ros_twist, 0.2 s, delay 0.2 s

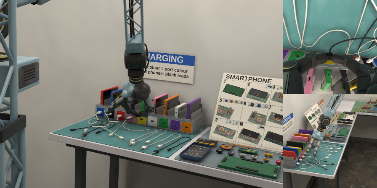R 713 -354 67, 38 -3 -92, 19 98 5, 8, tips 0 -17 159, 30 125 156, 0 14 161, -30 124 157. Camera -938 -542 495, 97 10 -20, 12 -99 5

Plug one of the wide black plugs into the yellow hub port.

twist: {linear: {x: 0.011, y: 0.004, z: -0.016}, angular: {x: 0.00, y: 0.00, z: 0.00}}
gripper: {position: 0.000}
thumb: {thumb_x: 0.000, thumb_y: 0.000, thumb_z: 0.000}
index: {index_x: 0.000, index_y: 0.000, index_z: 0.000}
middle: {middle_x: 0.000, middle_y: 0.000, middle_z: 0.000}
ring: {ring_x: 0.000, ring_y: 0.000, ring_z: 0.000}
